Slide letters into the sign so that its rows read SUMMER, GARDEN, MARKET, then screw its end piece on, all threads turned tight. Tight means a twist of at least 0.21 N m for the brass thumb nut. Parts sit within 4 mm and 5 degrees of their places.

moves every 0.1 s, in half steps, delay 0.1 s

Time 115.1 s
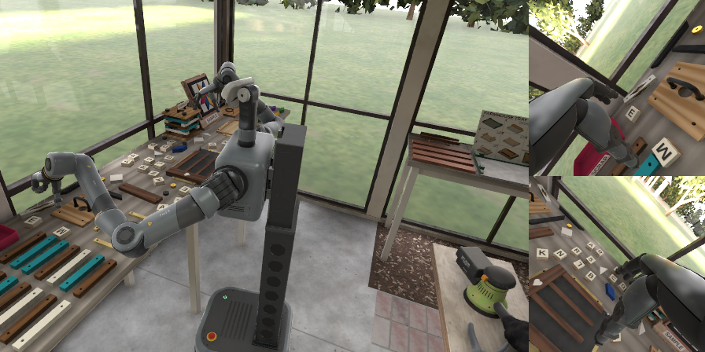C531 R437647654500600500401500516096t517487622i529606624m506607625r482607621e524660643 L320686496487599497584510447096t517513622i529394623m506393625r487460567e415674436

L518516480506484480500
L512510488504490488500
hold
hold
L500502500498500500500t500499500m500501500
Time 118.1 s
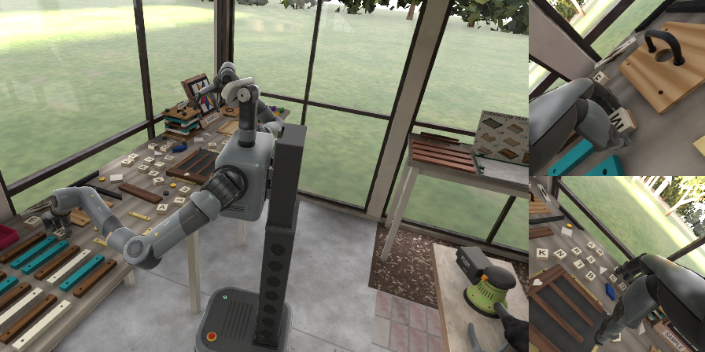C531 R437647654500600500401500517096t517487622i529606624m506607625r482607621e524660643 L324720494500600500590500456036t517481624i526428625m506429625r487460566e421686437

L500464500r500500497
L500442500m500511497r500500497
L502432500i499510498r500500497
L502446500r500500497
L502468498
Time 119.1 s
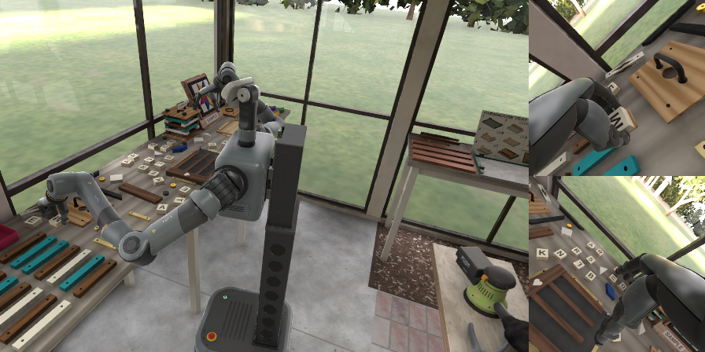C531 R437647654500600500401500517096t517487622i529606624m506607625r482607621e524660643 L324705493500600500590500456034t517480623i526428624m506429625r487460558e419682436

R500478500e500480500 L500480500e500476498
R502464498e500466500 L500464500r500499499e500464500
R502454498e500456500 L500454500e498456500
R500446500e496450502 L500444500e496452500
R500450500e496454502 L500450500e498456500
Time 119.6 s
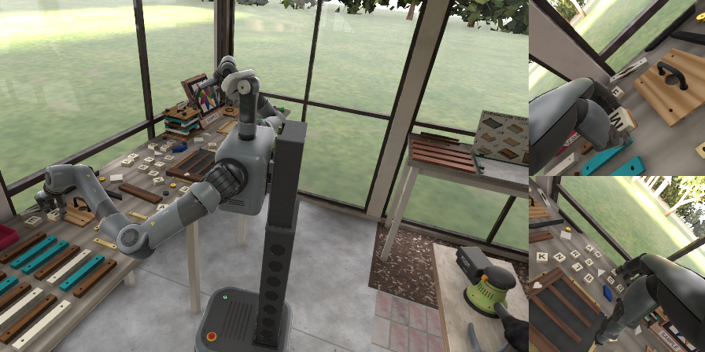C531 R437637654500600500401500517096t517487622i529606624m506607625r482607621e523651643 L324695493500600500590500456034t517480623i526428624m506429625r487458557e418672436

R500456500e500458500 L500458500e500458500
R500460500e502460500 L500462500e502458500
R500458500e500458500 L500456500e500456500
R502458500e500458500 L502458500e500458500
R502458500e500458500 L502458500e500458500
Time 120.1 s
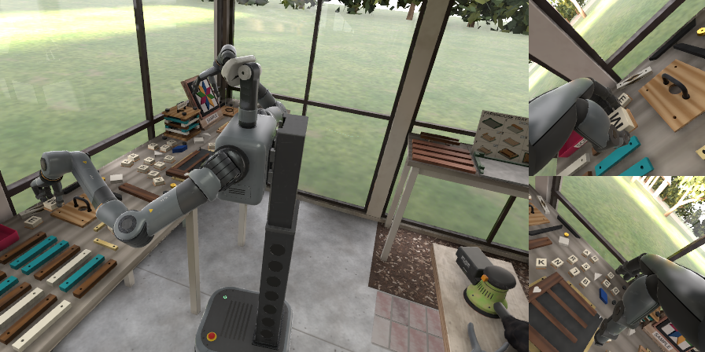C531 R437626654500600500401500516096t517487622i529606623m506607625r482607621e523642643 L324684494500600500590500456034t517480623i526428624m506429625r487458557e418663436

R500458500e500458500 L500458500e500458500
R500460498e500458500 L500458500e500458500
R500462498e502460498 L500462500e502460500
R500470500e506466496 L500472498e504462500
R500484500e502480498 L500484500
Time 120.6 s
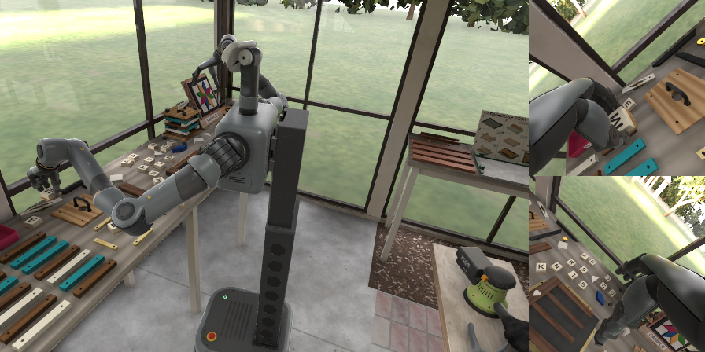C531 R437615654500600500401500516096t517487622i529606624m506607625r482607621e524629643 L324673493500600500590500456034t517480623i526428624m506429625r487458557e419649436

Re500494500
hold
hold
hold
hold
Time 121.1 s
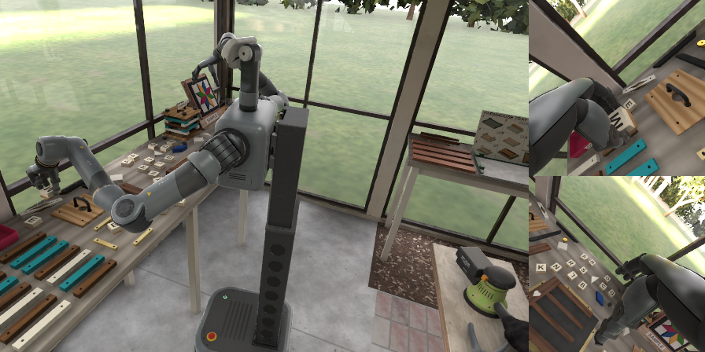C531 R437614654500600500401500516096t517487622i529606623m506607625r482607621e524628643 L324673494500600500590500456034t517480623i526428624m506429625r487458557e419649436

B499500497
B497500488
B493500475
R504500502 L502498502 B490500461
R510500504 B487501449
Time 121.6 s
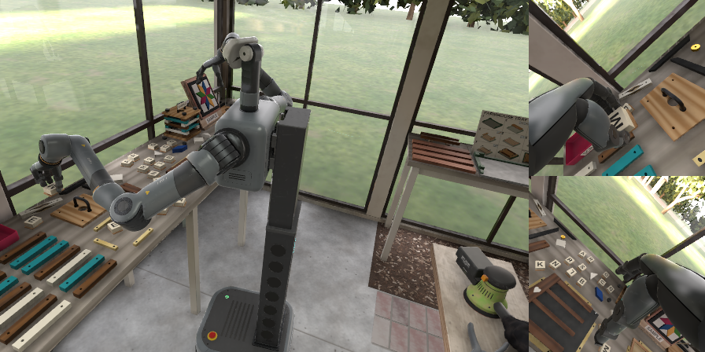C531 R444614656500600501402500521096t517487622i529606623m506607625r482607621e529628642 L325673501501600500588499452034t517480623i526428624m506429625r487458557e417649438

L506496504 B485501440
L504498504 B482501433
B481501429
R502498498 L500498500 B479501424
B479502421
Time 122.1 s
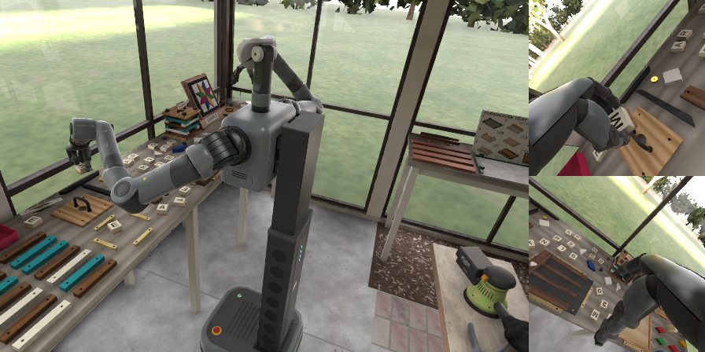C531 R488615664500600500410500543096t517487622i529606623m506607625r482607621e564628631 L335673542500600500574499433034t517480623i526428624m506429625r487458557e410649457

B479502420
B480502423
B480502429
B482501435
B484501442
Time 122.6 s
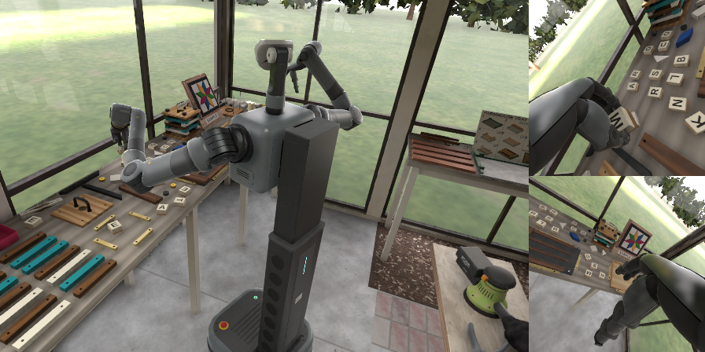C531 R545615659500600500427500569096t517487622i529606623m506607625r482607621e610629601 L362673589500600499550499414034t517480623i526428624m506429625r487458557e407649488

R496498498 L496500496 B487501451
B490501461
R496500502 B493501474
R494500502 L496502500 B496501487
L494502496 B501500493
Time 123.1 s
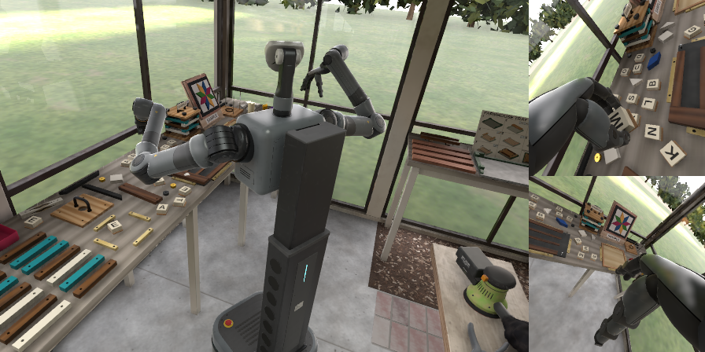C531 R567614651500600500437500577096t517487622i529606623m506607625r482607621e625628586 L377672605500600499539500408034t517480623i526428624m506429625r487458557e409649499

R494498500 B507500486
R496500502 L498502502 B514500469
L502502508 B521499451
R506504506 B527499437
L506500508 B531498429
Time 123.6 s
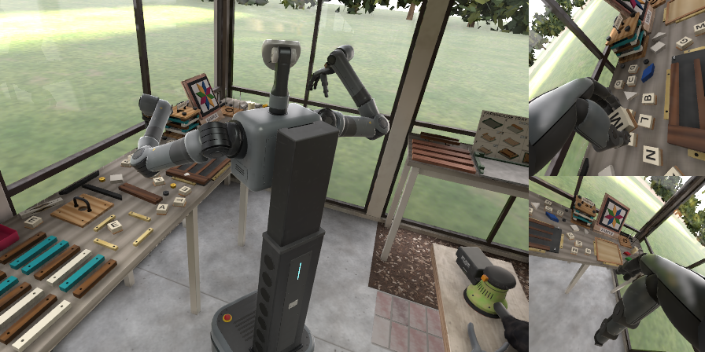C531 R579614652500600501446500584096t517487622i529606623m506607625r482607621e629628580 L384673629500600500528500404034t517480623i526428624m506429625r487458557e404649520

B533498426
B533498425
B531498430
B528498437
B523499449
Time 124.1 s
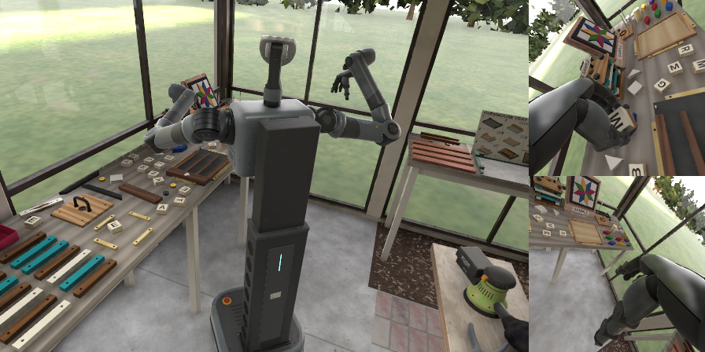C531 R603614649500600500467500595096t517487622i529606623m506607625r482607621e634628569 L409673672500600499505499400034t517480623i526428624m506429625r487458557e403649557

L500498498 B517499464
R498498496 B509499481
R496496496 L496498494
R494496496 L494498492
hold
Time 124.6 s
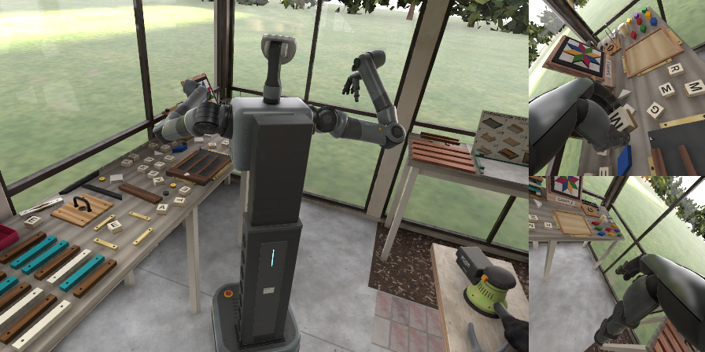C531 R613614646500600500476500597096t517487622i529606623m506607625r482607621e637628562 L421673687500600499495499400034t517480623i526428624m506429625r487458557e405649578

hold
hold
hold
hold
hold
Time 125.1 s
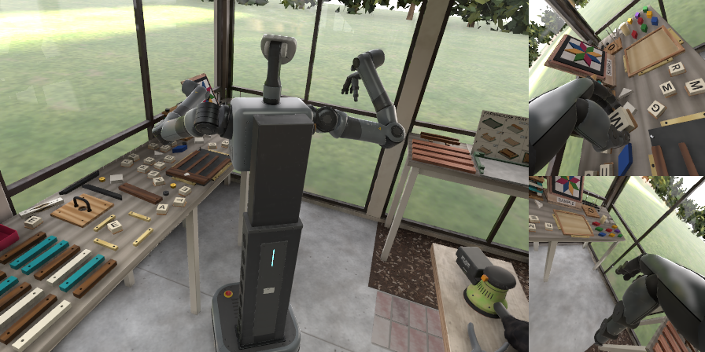C531 R612614647500600500476500597096t517487622i529606623m506607625r482607621e637628563 L420673687500600500496499400034t517480623i526428624m506429625r487458557e405649577

L514512492500504500500
L532528489500508500500
L552550483500512500500
L566562479500516500500
L575568474500518500500
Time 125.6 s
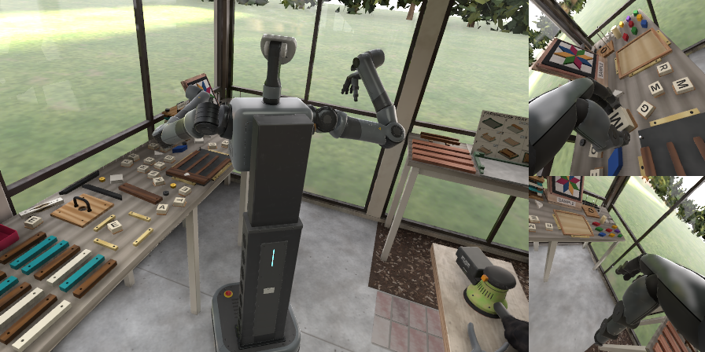C531 R612614647500600500476500597096t517487622i529606623m506607625r482607621e637628563 L430682683500600499487499401034t517480623i526428624m506429625r487458557e406654574

L575566474500518500500
L577568474500518498500
L575568476500518498500
L575570476500518500500
L573566476500516500500
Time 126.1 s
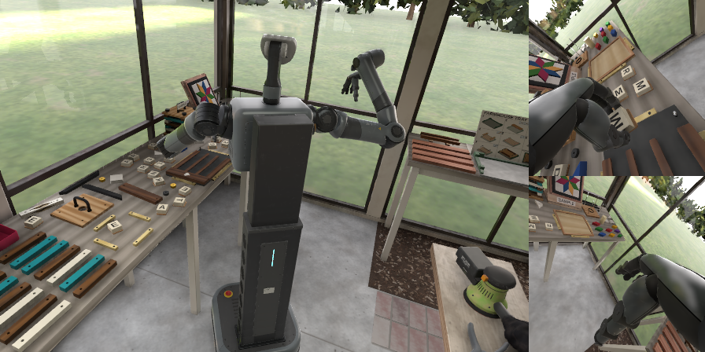C531 R612614647500600500476500597096t517487622i529606623m506607625r482607621e637628563 L448698677500600500472500404034t517480623i526428624m506429625r487458557e410661570

L558554479500514500500
L540536485500510498500
L518518492
L506506498
L500500500500500500500
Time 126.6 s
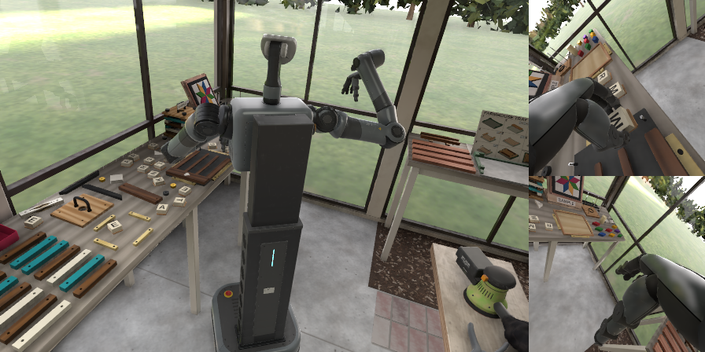C531 R612614647500600500476500597096t517487622i529606623m506607625r482607621e637628563 L460709673500600500464500407034t517480623i526428624m506429625r487458557e415667569

hold
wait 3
L498498500
hold
hold
hold
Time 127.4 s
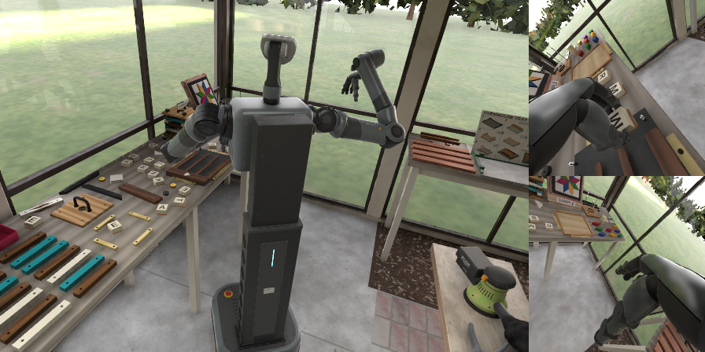C531 R612614647500600500476500597096t517487622i529606623m506607625r482607621e637628563 L460709673500600500464500407034t517480623i526428624m506429625r487458557e414666568

L500512500500502502500
L502526502500504504500
L502534502500504504500
L502532500502504504500
L498530500
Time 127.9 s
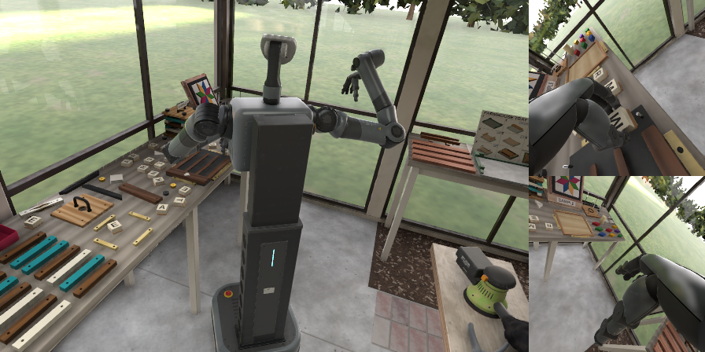C531 R612614647500600500476500597096t517487622i529606623m506607625r482607621e637628563 L460714673498600500462499408034t517480623i526428624m506429625r487458557e415667569

L498524498
L496514490
L494504482
L491500472
L485500464t501485498i500507499m500508498r500499500
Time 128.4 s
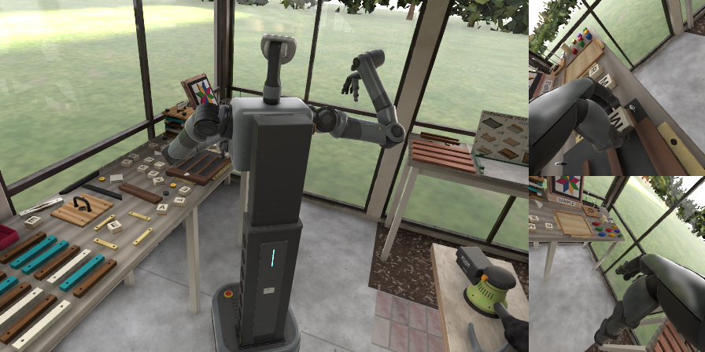C531 R612614647500600500476500597096t517487622i529606623m506607625r482607621e637628563 L459718670497600501461499408034t517480623i526428624m506429625r487458557e415669565

L481500454t500495499i500502499m500503499
L479500448t500501500i500499500m500499500r500501500
L483500454t500501500i500499500m500499500r500501500
L489500466t500501500i500498500m500498500
L494500482t500502500i500497500m500498500
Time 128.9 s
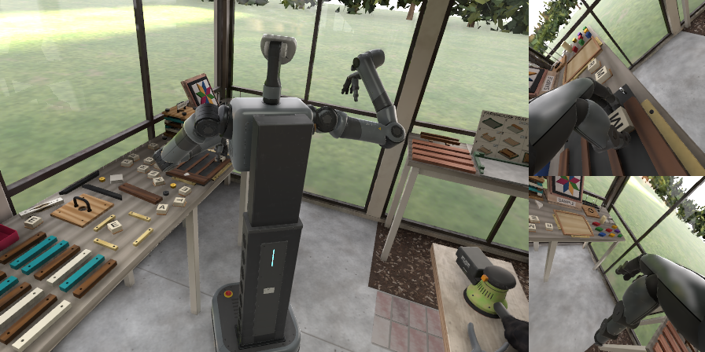C531 R612614647500600500476500597096t517487622i529606623m506607625r482607621e637628563 L454718658497600501461500408039t517482624i526427624m506427625r487458557e409669554

Lt500503500i500497500m500497500
Lt500502500
Lm500497500r500501504
L500496500t500499500i500499500r500501505
L500484500r500502506
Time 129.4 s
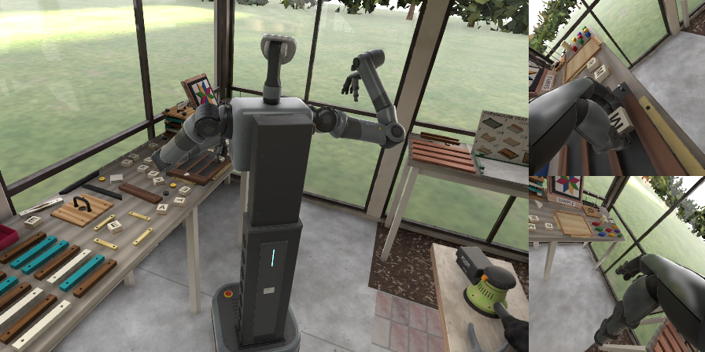C531 R612614647500600500476500597096t517487622i529606623m506607625r482607621e637628563 L454718658497600500461499408044t517484624i526424624m506423625r487459560e409669553

L498466502t500502500i500497500m500497499r500500506
L494448512500494500500t500504500i500496500m500496499
L489440526500488498500r500499503
L479458552498480498500m500498500
L470480577500472500500i500499500r500500501
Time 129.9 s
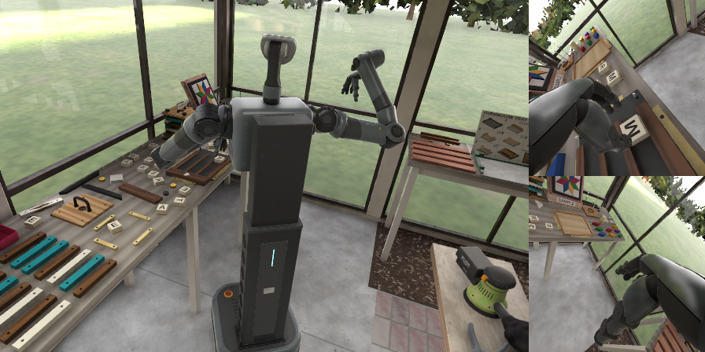C531 R612614647500600500476500597096t517487622i529606623m506607625r482607621e637628563 L451706663498600500469499405051t517487624i527420624m506419624r487459566e408666559

L466494589500466500500
L464498591502464498500
L462502589502464498500e535488565
L462506587502466500500e537482567
L464512589502466500500e544480569
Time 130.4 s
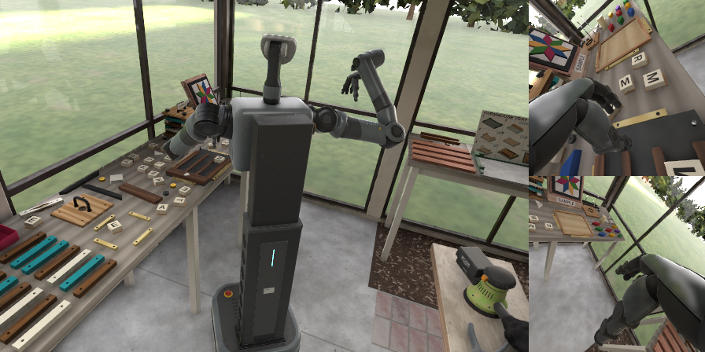C531 R612614647500600500476500597096t517487622i529606623m506607625r482607621e637628563 L442706687500600499500499400052t517488624i527419624m506419624r487459567e418664576

L464516587502466500500e550476569
L470516571504472500500
L479512552504480502500
L487508526502488502500
L496502508
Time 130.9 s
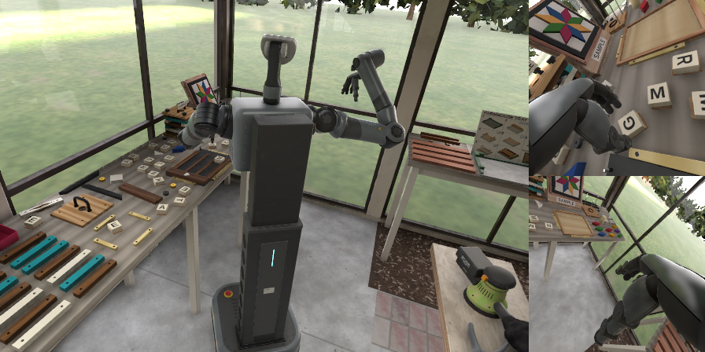C531 R612614647500600500476500597096t517487622i529606623m506607625r482607621e637628563 L436710704500600500522500402052t517488624i527419624m506419624r487459567e429658590

hold
hold
hold
hold
L502512502
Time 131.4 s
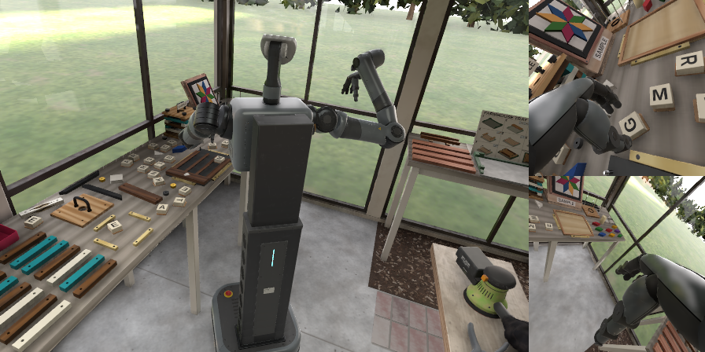C531 R612614647500600500476500597096t517487622i529606623m506607625r482607621e637628563 L436710704500600500523500403052t517488624i527419624m506419624r487459567e429658590

L504524504
L506534504
L504536504t500497500i500503500m500503500
L502536502t500495500i500505500m500505500
L500528500t500495500
